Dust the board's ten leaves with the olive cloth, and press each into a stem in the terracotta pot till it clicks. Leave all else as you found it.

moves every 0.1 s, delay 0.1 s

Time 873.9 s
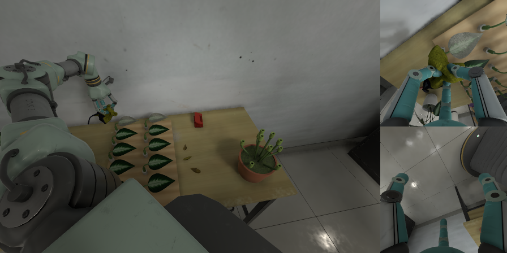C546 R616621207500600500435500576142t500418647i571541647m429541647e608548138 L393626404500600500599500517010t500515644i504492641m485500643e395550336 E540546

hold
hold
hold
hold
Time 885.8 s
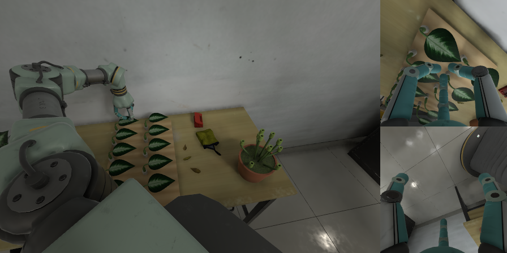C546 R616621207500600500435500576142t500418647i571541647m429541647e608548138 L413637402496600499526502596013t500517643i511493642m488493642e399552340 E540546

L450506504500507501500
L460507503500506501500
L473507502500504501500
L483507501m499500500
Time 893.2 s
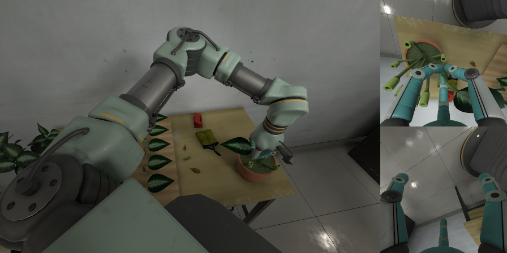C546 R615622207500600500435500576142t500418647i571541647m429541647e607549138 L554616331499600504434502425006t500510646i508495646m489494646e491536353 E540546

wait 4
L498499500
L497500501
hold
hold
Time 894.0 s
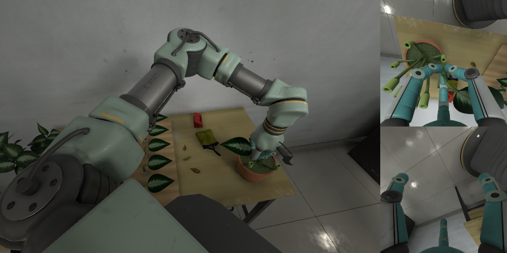C546 R615622207500600500435500576142t500418647i571541647m429541647e607549138 L554616331499600504434502425006t500511646i508495646m488493647e491537353 E540546

hold
L499504500499501500500
L499508500498503500500t499489495i489506493m515510491
L499511500
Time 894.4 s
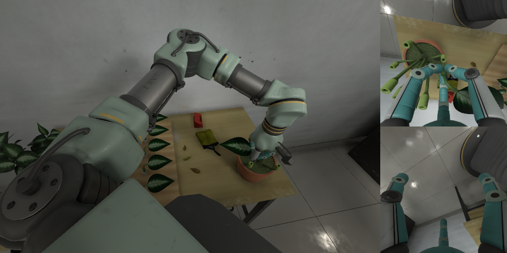C546 R615622207500600500435500576142t500418647i571541647m429541647e607549138 L553617331499600504434502425006t500511646i508495646m488493647e491537353 E540546

L499510500
L499511500t499489494
L498513500t499489494m516510490
L498513499t499489494
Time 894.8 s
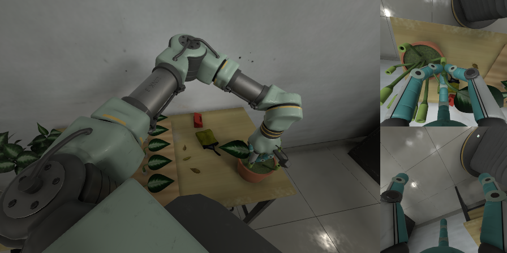C546 R615622207500600500435500576142t500418647i571541647m429541647e607549138 L553623331499600502432501426006t500511647i508495646m488493647e492541354 E540546

L498512499t499489495i490506494
L499510500t499489495
L498510500t499489494i488507493m516511489
Lt499488493i487508491m518512488
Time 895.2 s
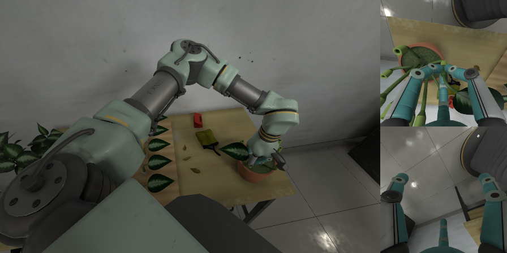C546 R615622207500600500435500576142t500418647i571541647m429541647e607549138 L554626331499600503432501426006t500510646i508495646m488493646e492543354 E540546

Lt498486492i485509490m519513487
L497508500t498486493i484510490
Lt498486493
Li483510488m520512488
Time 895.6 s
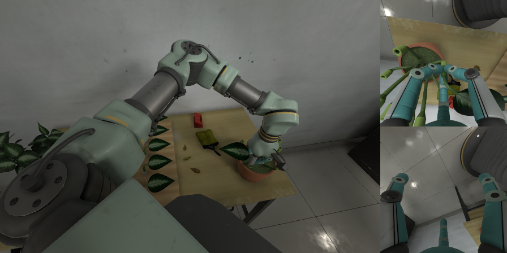C546 R616622207500600500435500576142t500418647i571541647m429541647e608549139 L554626332499600503432502427006t500510646i508495645m488493646e493543354 E540546

L497507500
L497502500
L497497500
L497496500
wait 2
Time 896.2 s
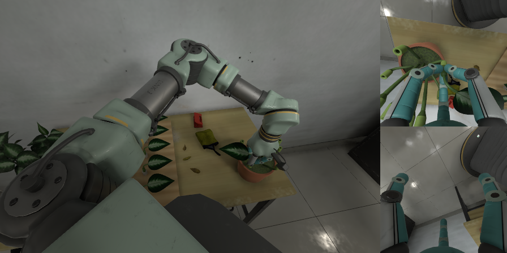C546 R615622207500600500435500576142t500418647i571541647m429541647e607549138 L554625331499600502432501427006t500510646i508495645m488493646e492542354 E540546

hold
L497499499t500492497i491506495m510506495
L498500500t500501500i500501500m500501500
L498500500500498500500t500502500i501500500m499500500
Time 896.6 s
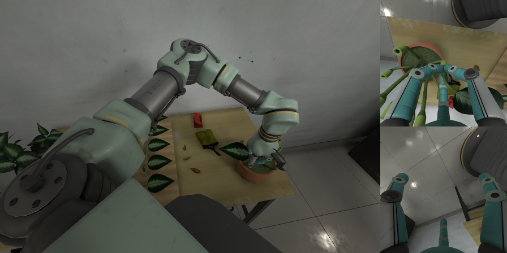C546 R615622207500600500435500576142t500418647i571541647m429541647e607549138 L554625331499600502432501427007t500510647i508495646m488492647e492543354 E540546

L499500501500497500500t500503499i502499499m498499499
L500500501500496500500t500503499i503498499m497499499
L501499502500496500500t500508500i506496500m494497500
L501499501500497500500t500511500i510494500m492496500
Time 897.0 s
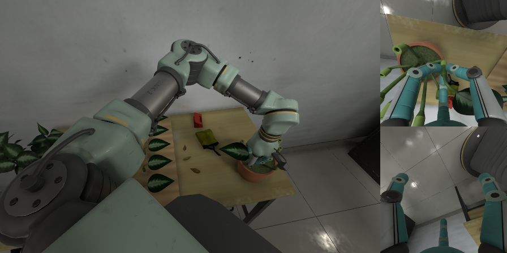C546 R615622207500600500435500576142t500418647i571541647m429541647e607549138 L554626331499600502435501424013t500514646i511493645m486491646e492543354 E540546

Li508495501m495497501
hold
Lm499500500
Lt500500501
L498496500
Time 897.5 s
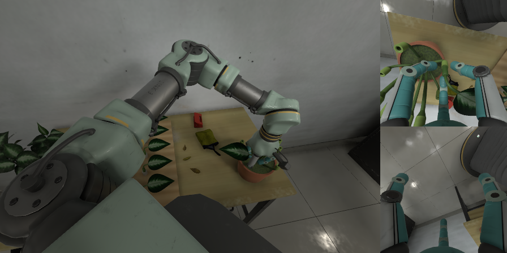C546 R615622207500600500435500576142t500418647i571541647m429541647e607549138 L554626332498600502436501423031t500524646i520488646m479488647e493543353 E540546

L498484500i501500500
L498468500
L497453501
L494446503500497500500
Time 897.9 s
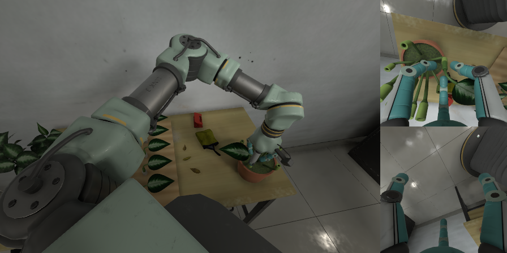C546 R615622207500600500435500576142t500418647i571541647m429541647e607549138 L554617332499600502437501423032t500524647i521488646m479488647e491537353 E540546

L483451509500482500500
L471462517500464499500
L457477527500450499500e453497513
L448488533500445500500
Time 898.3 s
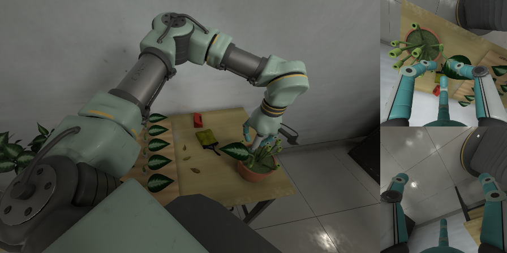C546 R615622207500600500435500576142t500418647i571541647m429541647e607549138 L547603336499600502460502408032t500524647i521488646m479488647e484529355 E540546

L441498538500444500500
L437503540501446500500t500499500i499500500m501500500
L435508541501449500500
L434512541501453501500
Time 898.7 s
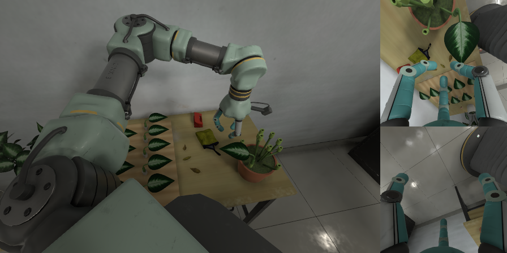C546 R615621207500600500435500576142t500418647i571541647m429541647e607549138 L527601350498600501529502404031t500523647i520488646m480488646e462531359 E540546

L435515541501455501500
L435516541501457501500
L436518541501458500500
L436519540501459500500i500501500
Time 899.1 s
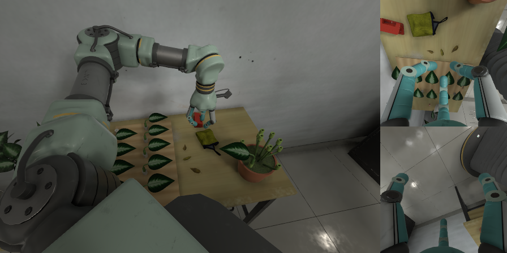C546 R616621207500600500435500576142t500418647i571541647m429541647e608549138 L500608367497600500580503440030t500523647i520488646m480488646e433539357 E540546

L437520540501460501500
L437521540502460501500
L438523540502460501500
L438524539502459501500
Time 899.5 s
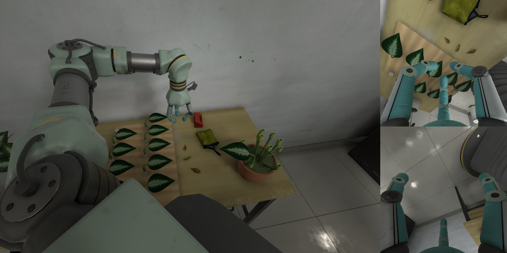C546 R616621207500600500435500576142t500418647i571541647m429541647e608549138 L477616381496600500599504488030t500523647i520489646m480488646e417545351 E540546

L439525539502457501500
L439525539502456501500t500499500
L440527538502454501500
L441528537503452501500
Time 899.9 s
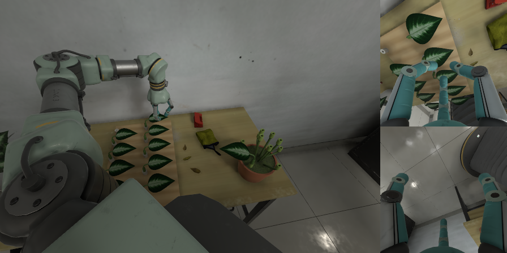C546 R616621207500600500435500576142t500418647i571541647m429541647e608549138 L455626396495600499590505542029t500522647i520489646m480488646e410550348 E540546

L446527534503450501500
L453526530503451501500
L462523524503458501500
L470520518502467501500
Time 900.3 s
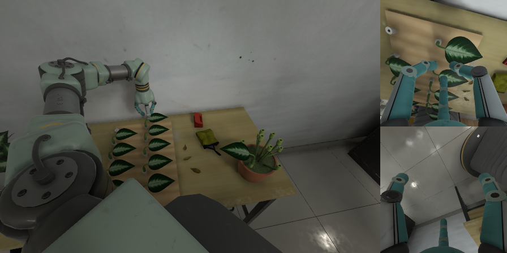C546 R616621207500600500435500576142t500418647i571541647m429541647e608549138 L439635406495600498555504584029t500522647i520489646m480488646e410553347 E540546

L480515511502480501500
L489511507e510504506
L494507503
L497504501
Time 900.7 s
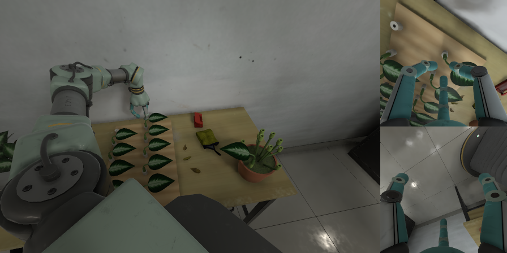C546 R616621207500600500435500576142t500418647i571541647m429541647e608549138 L432642411494600499533503594029t500522647i520489646m480488646e414556349 E540546

hold
hold
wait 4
L501498498
hold
